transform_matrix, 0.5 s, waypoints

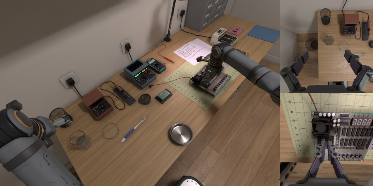R 466 -547 56, 0 0 -100, 3 -100 0, 6. L 634 218 305, 42 0 -91, 0 -100 0, 106. Camera 292 88 730, 48 -35 -80, -68 -73 -9
right matrix: 1.000 0.027 -0.001 0.466 0.027 -1.000 -0.004 -0.547 -0.001 0.004 -1.000 0.056; gripper: 0.006
left matrix: 0.907 0.001 0.421 0.634 0.002 -1.000 -0.002 0.218 0.421 0.003 -0.907 0.305; gripper: 0.106

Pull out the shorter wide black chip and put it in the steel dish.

right matrix: 0.996 0.019 0.086 0.463 0.018 -1.000 0.003 -0.548 0.086 -0.002 -0.996 0.061; gripper: 0.021
left matrix: 0.909 0.000 0.417 0.635 0.002 -1.000 -0.004 0.217 0.417 0.005 -0.909 0.304
